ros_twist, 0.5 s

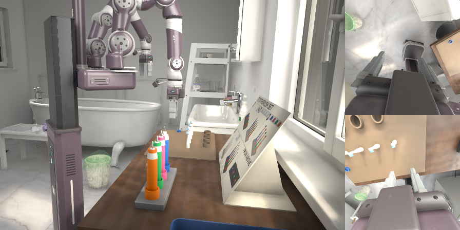R 258 -289 161, -2 0 -100, -68 -73 1, 43. L 424 282 318, 0 0 -100, 0 -100 0, 94. Base. Camera -372 -1203 370, 56 81 -19, 83 -56 3

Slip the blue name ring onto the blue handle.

right_twist: {linear: {x: 0.148, y: 0.167, z: -0.082}, angular: {x: -0.02, y: 0.00, z: 0.00}}
right_gripper: {position: 0.043}
left_twist: {linear: {x: 0.000, y: 0.001, z: 0.000}, angular: {x: 0.00, y: 0.00, z: 0.00}}
left_gripper: {position: 0.094}
cmd_vel: {linear: {x: 0.000, y: 0.000}, angular: {z: 0.000}}
